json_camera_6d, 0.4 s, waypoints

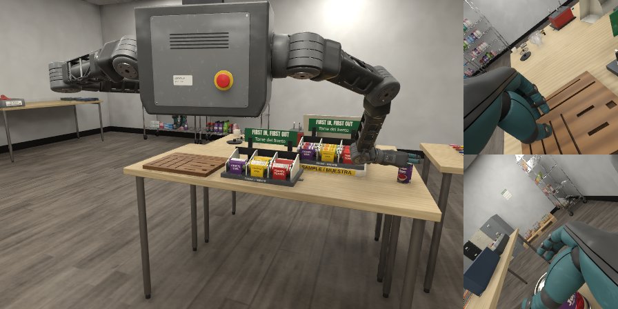R 739 12 1298, 77 6 63, 61 19 -77, 71, tips 15 4 125, 24 90 126, 6 90 125, -10 40 66. L -245 -140 1446, 5 94 32, -40 32 -86, 16, tips 15 -31 125, 24 -62 126, 6 -62 126, -10 -40 66. Base. Camera 431, 0 -97 -24
{"right": {"position": [0.739, 0.012, 1.298], "rotation": [0.167, -0.980, -0.108, 0.611, 0.189, -0.769], "gripper": 0.071, "thumb": [0.015, 0.004, 0.125], "index": [0.024, 0.090, 0.126], "middle": [0.006, 0.090, 0.125], "ring": [-0.010, 0.040, 0.066]}, "left": {"position": [-0.245, -0.140, 1.446], "rotation": [0.914, 0.086, -0.396, -0.402, 0.316, -0.859], "gripper": 0.016, "thumb": [0.015, -0.031, 0.125], "index": [0.024, -0.062, 0.126], "middle": [0.006, -0.062, 0.126], "ring": [-0.010, -0.040, 0.066]}, "base": [0.000, 0.000, 0.000]}

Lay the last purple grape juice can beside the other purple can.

{"right": {"position": [0.739, 0.078, 1.316], "rotation": [0.166, -0.980, -0.110, 0.604, 0.189, -0.774], "gripper": 0.070, "thumb": [0.015, 0.004, 0.124], "index": [0.024, 0.090, 0.126], "middle": [0.006, 0.090, 0.126], "ring": [-0.010, 0.040, 0.066]}, "left": {"position": [-0.245, -0.141, 1.446], "rotation": [0.914, 0.086, -0.396, -0.402, 0.316, -0.859], "gripper": 0.016, "thumb": [0.015, -0.031, 0.125], "index": [0.024, -0.062, 0.126], "middle": [0.006, -0.062, 0.126], "ring": [-0.010, -0.041, 0.066]}, "base": [0.000, 0.000, 0.000]}
